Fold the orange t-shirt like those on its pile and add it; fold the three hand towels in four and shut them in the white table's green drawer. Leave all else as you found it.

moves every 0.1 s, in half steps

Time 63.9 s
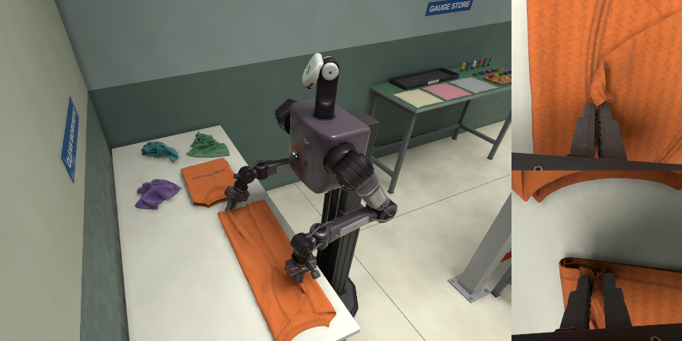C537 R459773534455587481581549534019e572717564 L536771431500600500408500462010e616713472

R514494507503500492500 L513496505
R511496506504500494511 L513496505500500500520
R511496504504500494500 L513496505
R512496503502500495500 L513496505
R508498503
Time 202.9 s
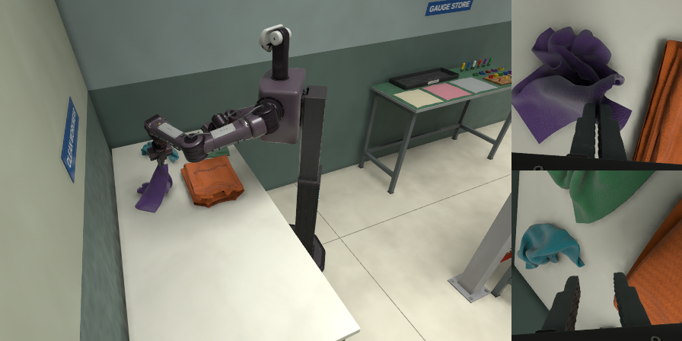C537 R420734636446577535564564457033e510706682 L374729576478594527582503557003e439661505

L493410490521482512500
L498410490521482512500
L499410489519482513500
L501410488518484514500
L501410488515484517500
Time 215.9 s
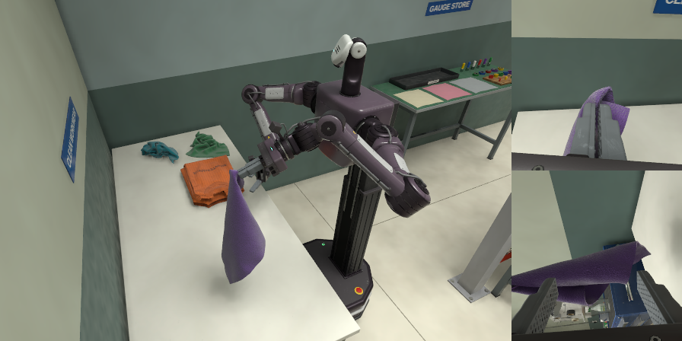C537 R490709508451509413504600508078e494657618 L485637429412542479477500597003e601644412

hold
hold
hold
hold
hold
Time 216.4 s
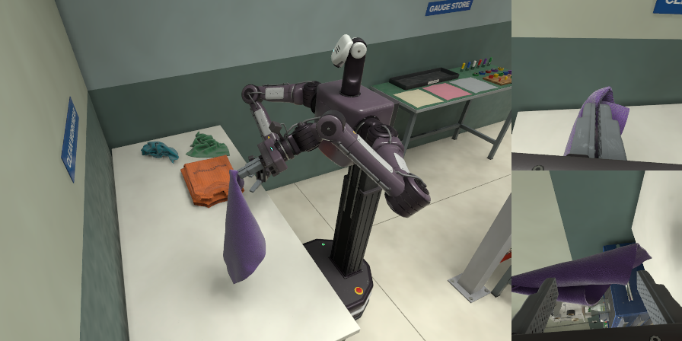C537 R490709508451509413504600508078e494657618 L485637429412542479477500597003e601644412

hold
hold
hold
hold
hold
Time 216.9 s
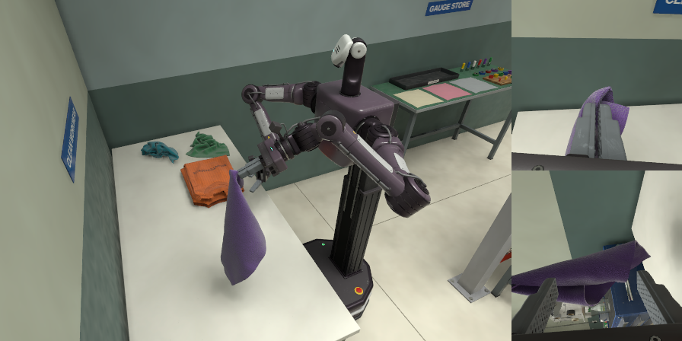C537 R490709508451509413504600508078e494657618 L485637429412542479477500597003e601644412

hold
hold
hold
hold
hold
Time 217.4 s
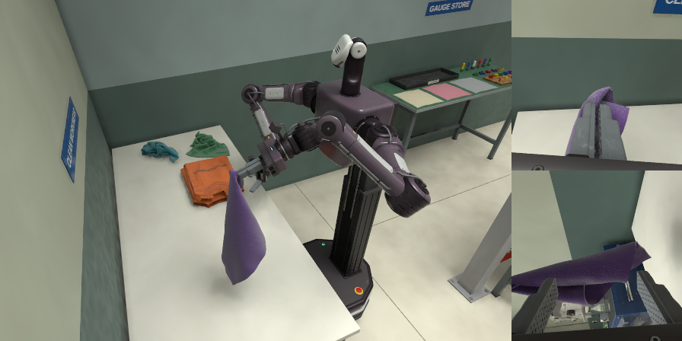C537 R490709508451509413504600508078e494657618 L485637429412542479477500597003e601644412

hold
hold
hold
hold
hold
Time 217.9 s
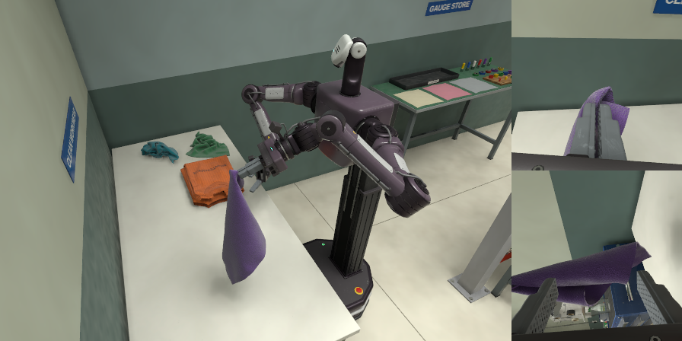C537 R490709508451509413504600508078e494657618 L485637429412542479477500597003e601644412

hold
hold
hold
hold
hold
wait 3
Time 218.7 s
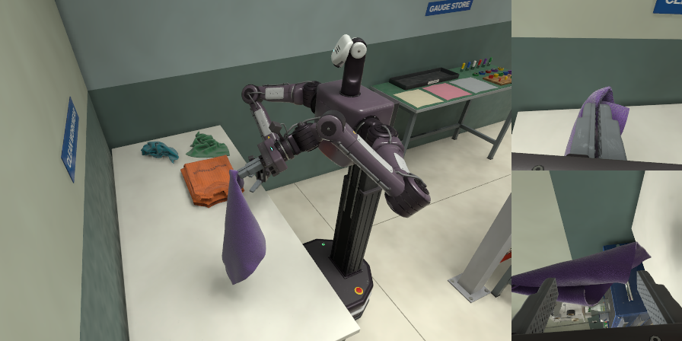C537 R490709508451509413504600508078e494657618 L485637429412542479477500597003e601644412

hold
hold
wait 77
L503498501500496500500
L503498501500492500500
L501498502500488500500
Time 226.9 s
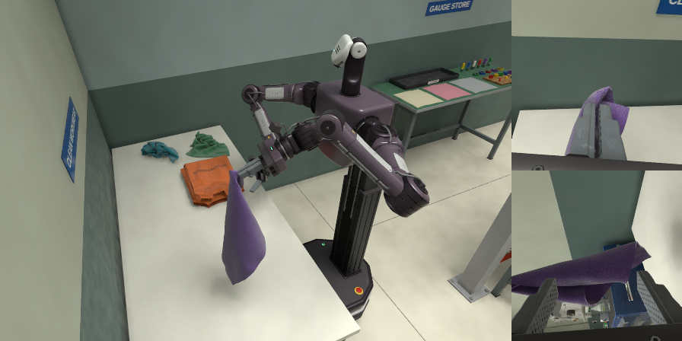C537 R490709508451509413504600508078e494657618 L486637429413542476474500597003e600644412

L500498504500484500500e471482505
L501498502500482500500
R502498504 L501496502500482500500e468482506
L501498502502482499500e470472507
L501498502499482498500e477462508
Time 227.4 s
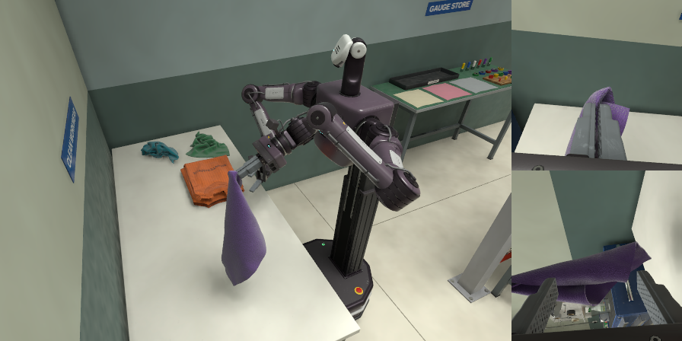C537 R490709508451509413504600508078e494657618 L485637429417543463459499591003e593639413

L502498504499484498500e484448512
L502498504500482500500e491440513
L502498504500482500500e492436517
L503498501500482500500e495430522
L503498501502482499500e493428528
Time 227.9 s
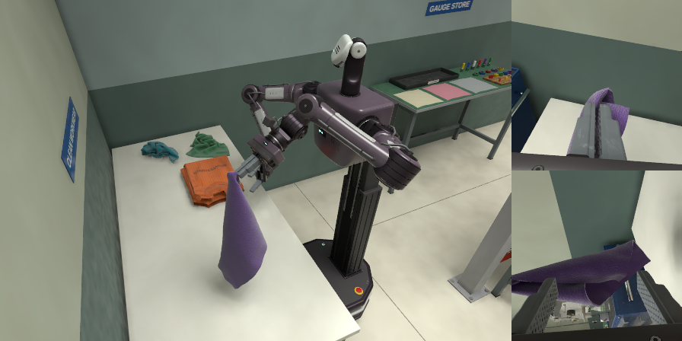C537 R490709508451509413504600508078e494657618 L484637429425543451445500584003e591622418

L504498500502482499500e491430533
L503498501500482500500e488436536
L503498501500482500500e484438541
L503498501501482497500e482442542
L504498500501482497500e481446544
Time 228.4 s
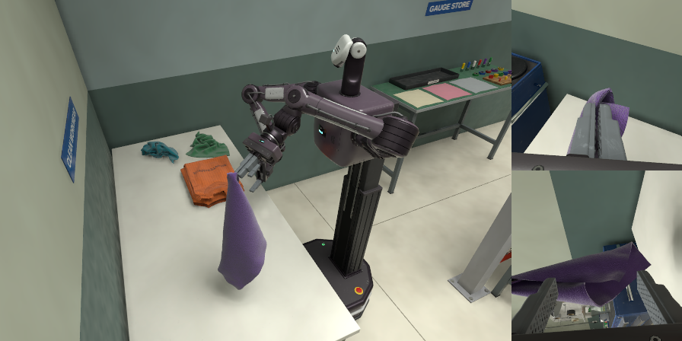C537 R490709508451509413504600508078e494657618 L484637429434545439432499573003e589604428

L504498500500482500500e480452547
L503498501500482500500e478456548
L503498501500482500500e476460549
L504498500500482500500e477464550
L505498502500482500500e475468551
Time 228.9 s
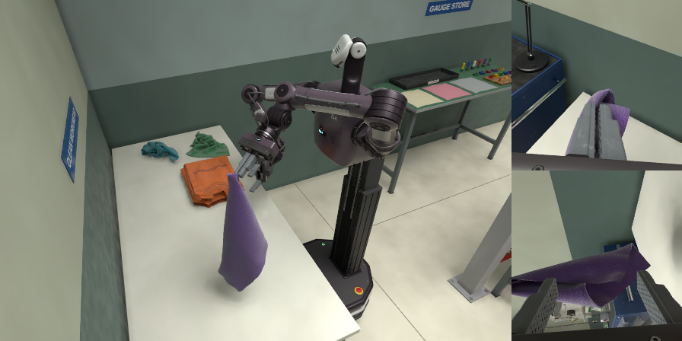C537 R490709508451509413504600508078e494657618 L485637429445545429421499561003e584592441

L504498503500482500500e475472549
L503498501502482499500e473476550
L503498501501484497500e475480549
L504498500499484498500e475484551
L505498502500482500500e473486550
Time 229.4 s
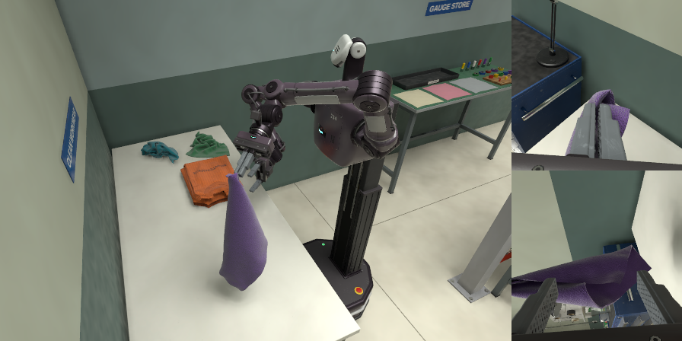C537 R490709508451509413504600508078e494657618 L485637429458546422412500547003e579586454

L505498502500482500500e472490549
L504498500500482500500e472492549
L504498500500482500500e472496549
L505498502500482500500e472500549
L505498502502482499500e472502549
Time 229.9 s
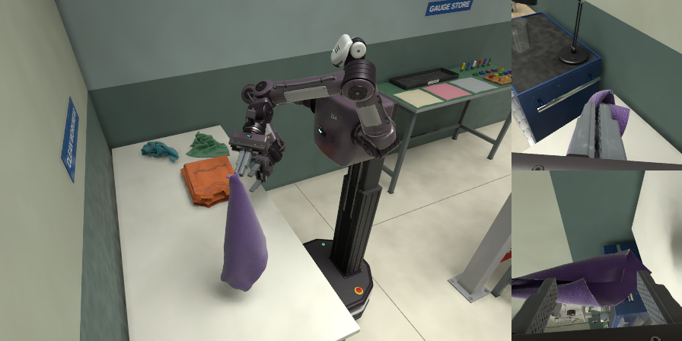C537 R490709508451509413504600508078e494657618 L485637429472546416405500532003e572583468

L505498502502484499500e473504546
L505498502500486500500
L504498500500490500500e480508527
hold
hold
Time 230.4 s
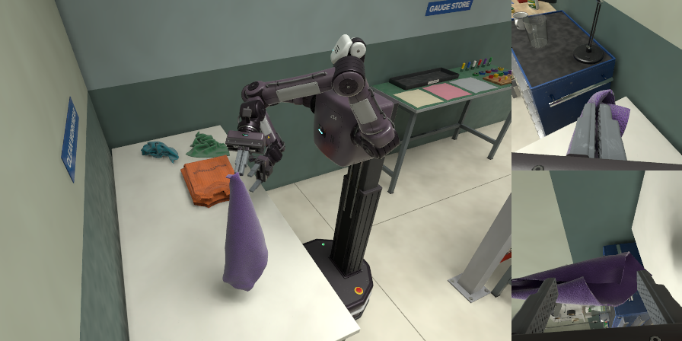C537 R489709508451509413504600508078e494657618 L485637430481547414402500522003e568584476

hold
hold
hold
L505500497
L506500495
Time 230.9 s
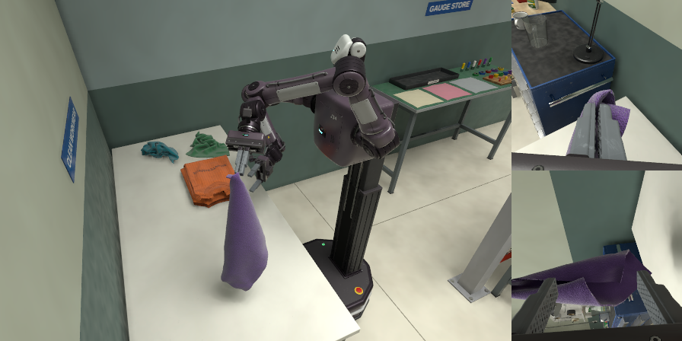C537 R490709508451509413504600508078e494657618 L485637430481547414402500522003e568584476

hold
hold
hold
hold
hold
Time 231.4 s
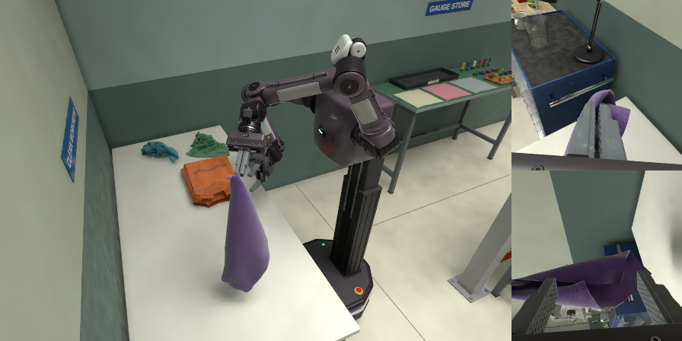C537 R489709508451509413504600508078e494657618 L486637429481547414402500522003e569584475

hold
hold
hold
hold
hold
hold
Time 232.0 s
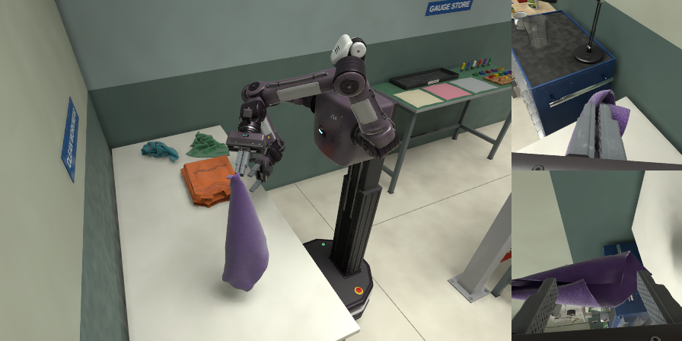C537 R489709508451509413504600508078e494657618 L486637429481547414402500522003e569584475

hold
hold
hold
hold
hold
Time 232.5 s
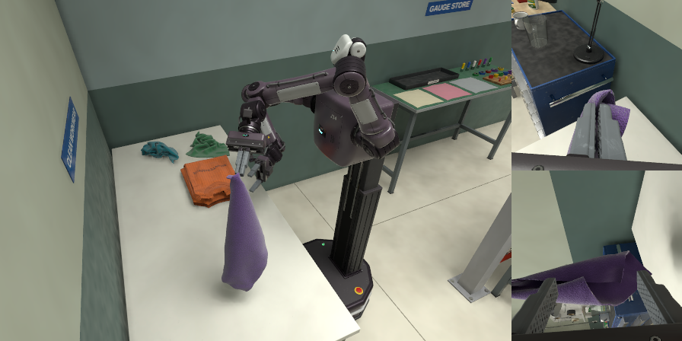C537 R489709508451509413504600508078e494657618 L486637429481547414402500522003e569584475

hold
hold
hold
hold
hold
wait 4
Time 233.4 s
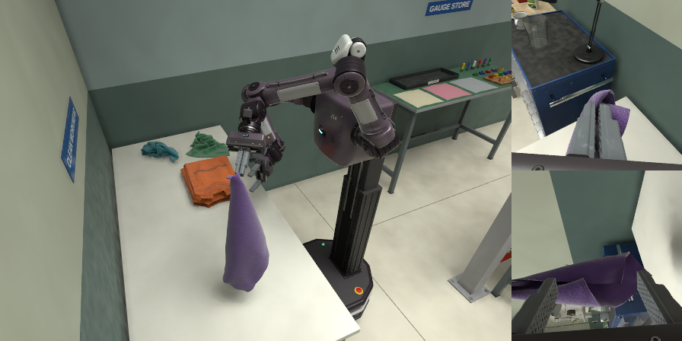C537 R489709508451509413504600508078e494657618 L486637429481547414402500522003e569584475

hold
hold
hold
hold
hold
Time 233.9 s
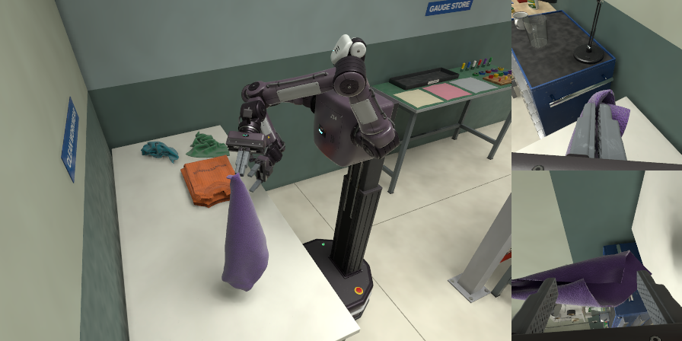C537 R489709508451509413504600508078e494657618 L486637429481547414402500522003e569584475

hold
hold
hold
hold
hold
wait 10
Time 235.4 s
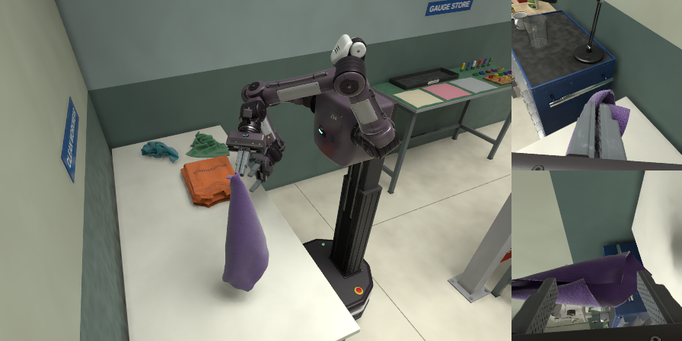C537 R489709508451509413504600508078e494657618 L486637429481547414402500522003e569584475

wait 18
R504500498499500498500
R507502492495502494500 L504498500
R510504484490504489496e501530488 L504498503e494500516
R513508476483506483500e506550489 L503500507
R517510470478506477495e509562482 L503498512
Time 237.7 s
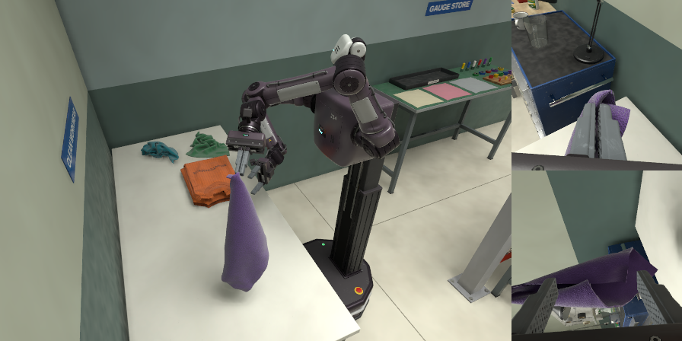C537 R491711505450506414513599500078e495663616 L485637430481547414402500522003e569583478

R518512467477506475500e510562480 L503500512
R517512466479506474500e515560480 L502500510
R517510466479506474500e519560480 L502500510
R518510467477508475496e521560479 L503498512
R518512467477508475500e525560477 L503498512
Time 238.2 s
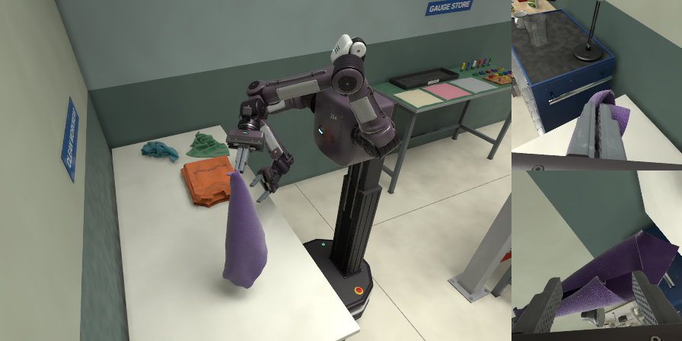C537 R495714496445501416536591478069e499681610 L485637433481547414402500522003e568583479

R518512467477506473500e527558478 L503498512
R516512468478506473500 L503500512
R516512468479506474496 L503498512
R517512466477508475500e529546467 L501498513
R517512466477508475500e538552473 L501498513e492504517
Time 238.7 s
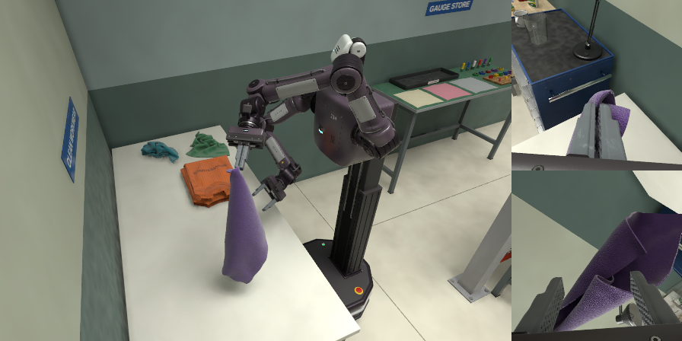C537 R498717488440498420553574459065e507695602 L485637436481547414402500522003e568583481

R516512468479506474500 L503498512e493504519
R517512470479506474497 L503498512e493504514
R516512468477508475500e540540468 L503498512
R518512467477508475500e551544472 L503498512
R518514467479506474500e545536470 L503498512
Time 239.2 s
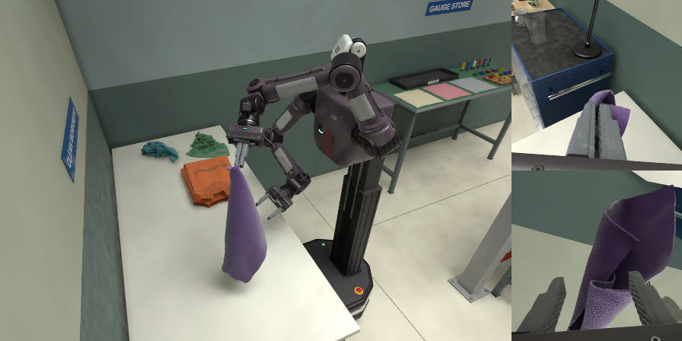C537 R502722477433497425565546440062e518707594 L485637440481547414402500522003e567583485

R516514468479506474496e537526465 L501498513
R516512468477506475500 L501498513
R516512468477508475500 L501498513e492504517
R517514470478508473500 L501498513e493504519
R517514470479506474497 L504498514e493504514
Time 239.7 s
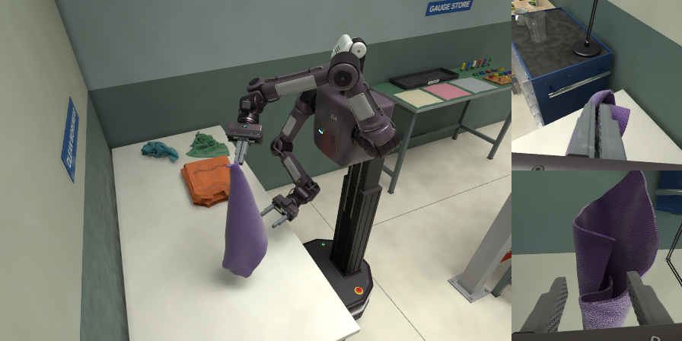C537 R506726468428499431569515429058e529713583 L484637443481547414402500522003e567584488

R513510476482504480500 L503498512
R510508484487504486500 L502500508
R505504491494502492500
hold
hold
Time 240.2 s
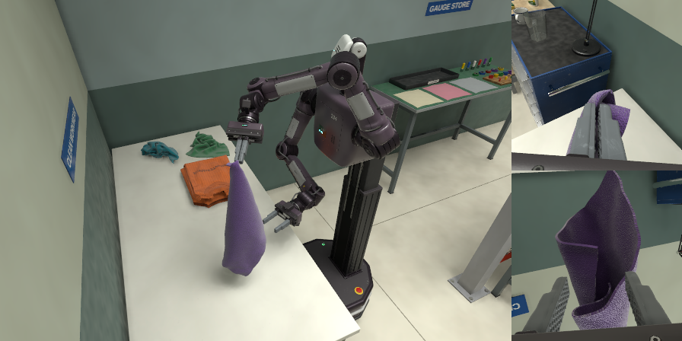C537 R508728464426500433567499426055e534715579 L484637445481547414402500522003e567584489

hold
hold
hold
R503498501 L504496503
hold
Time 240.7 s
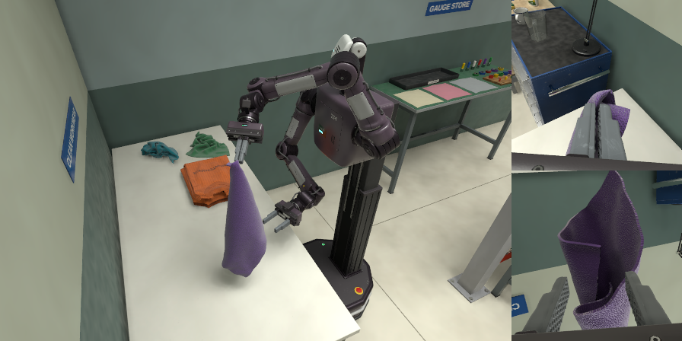C537 R508728464426500433567499426055e534715579 L484637445481547414402500522003e567584489

hold
L504498503
hold
hold
hold
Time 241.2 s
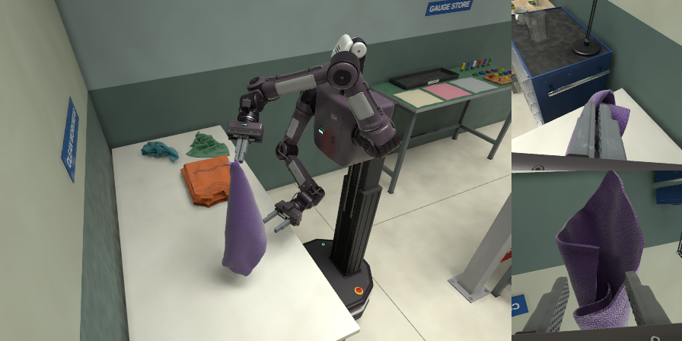C537 R508728464426500433567499426055e534715579 L484637445481547414402500522003e567584489

hold
hold
hold
hold
hold
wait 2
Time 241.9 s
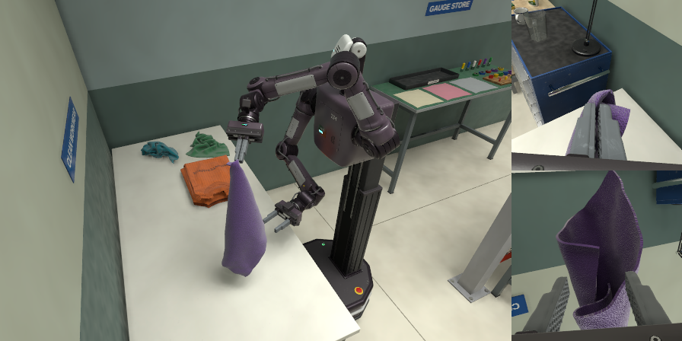C537 R508728464426500433567499426055e534715579 L484637445481547414402500522003e567584489

hold
hold
hold
hold
hold
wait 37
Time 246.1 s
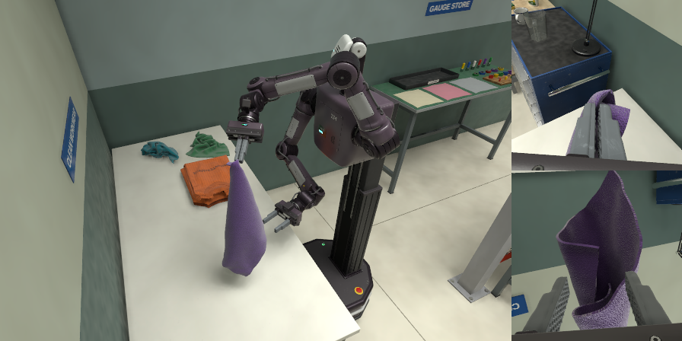C537 R508728464426500433567499426055e534715579 L484637445481547414402500522003e567584489

R501500513500498500500 L504496500500504500500
R502500528499496503500 L507492501500510500500
R502502541499494503500 L510488502498516501500
R501502550498492501500 L512486501498520501500
R500504553496490502500e469486556 L512484501500522500500
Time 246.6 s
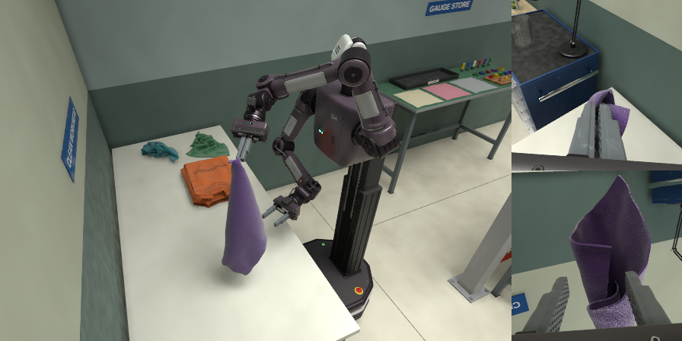C537 R508728474430499429571499430055e531715588 L486634445469547417406500535003e574580485

R500504553497490504500e468482555 L512486501500522500500
R497504550499492503500e473482555 L511488504500524500500
R498502547498492501500e478480552 L511486504500524500500e544488457
R500502547496490502500e480478551 L511486504501524502500e539496442
R499504545497490504500e481478549 L511486504501524502500e536502435
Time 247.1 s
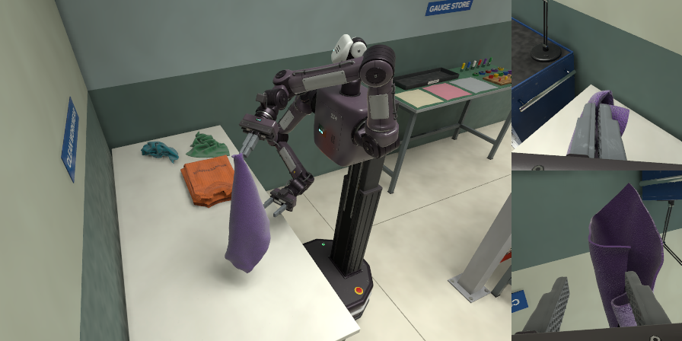C537 R507729486436497423577499436055e524709603 L488631446453547425415500553003e586576474

R498504543499490503500e482478546 L511486504500524500500e533508434
R499502540498490501500e485476543 L511486506500524500500e530514433
R498502538496492502500e485476538 L511488506500524500500e528518432
R499502536497492504500 L511488506500522500500e527522434
R498500534499490503500 L511488506500522500500e525526435
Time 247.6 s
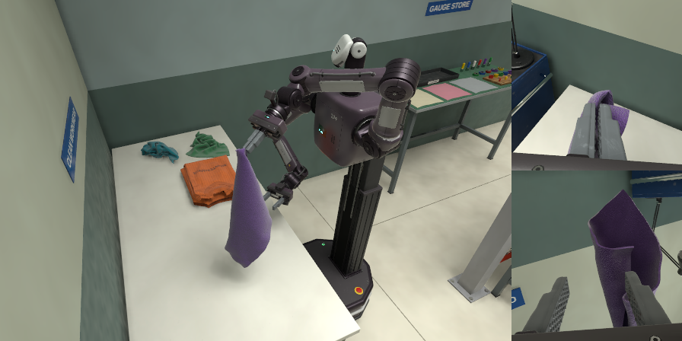C537 R506731498444494417583500444055e520703615 L491628447437547438430500572003e596580455

R499502531498490501500 L510488507500524500500e525532435
R498500528496490502500 L511486508500524500500e524534438
R498500525499490503500 L511486508500524500500e526534448
R499500522499492503500 L511488508500524500500e525536451
R500500518496492502500 L510488511500524500500e520542449
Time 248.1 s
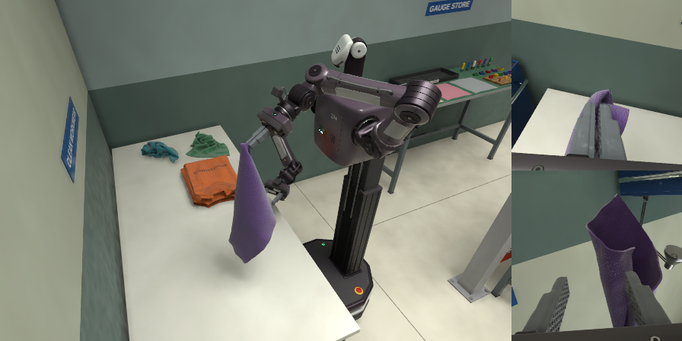C537 R506731504451492413587500451055e517697622 L493625449426547452446500584003e604589439

R500498513496490502500 L510488511501524502500e516546449
R499498512496488502500 L511488508501524502500e517548452
R498498510495488503500 L511490508500522500500e519544460
R500498509494488501500 L510490511498524501500e515544466
R498496510494488501500 L509488514498524501500e513544467
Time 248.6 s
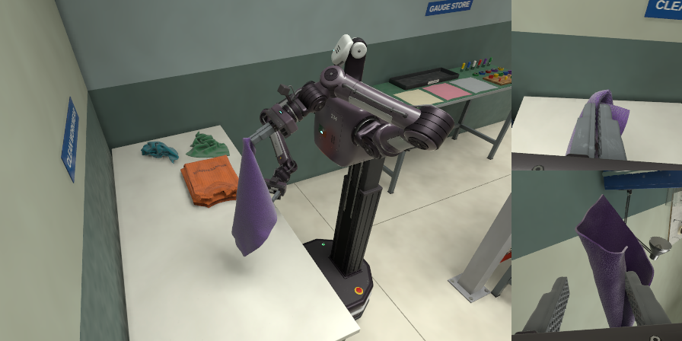C537 R505731508461487409592499461055e516693626 L495622451416546472468500595003e609601427

R495496509492488502500 L509488514500524500500e513540472
R497498508492490502500 L509488514500524500500e512540474
R496496506495490503500 L509488514500524500500e510538478
R494496507495488503500 L511488515501524502500e512534483
R494496507492488502500 L511488515501524502500e512528488
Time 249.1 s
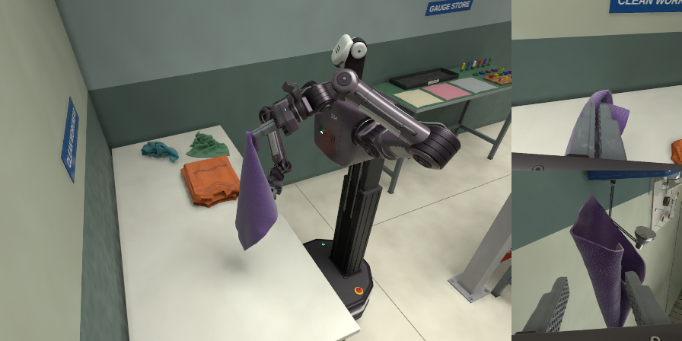C537 R503730509472481406596498472055e514691627 L497619455412546491490500599003e613611421

R494496507492488502500 L509488515500524500500
R494496505494488501500 L510488517500524500500
R494498505495490503500 L510490517500524500500
R495498504493490503500 L509490515500522500500
R495496504492488502500 L510488517500522500500
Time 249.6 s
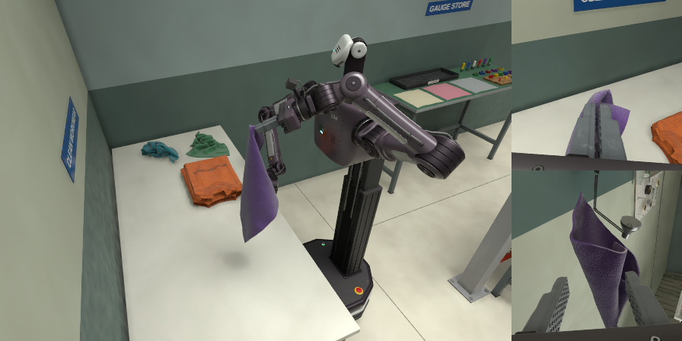C537 R501730510482474405598498482055e514690626 L499616458412547510511500599003e617617418

R494496505494488501500 L509490515501522502500
L505494511500514500500
L503496505500506500500
hold
hold
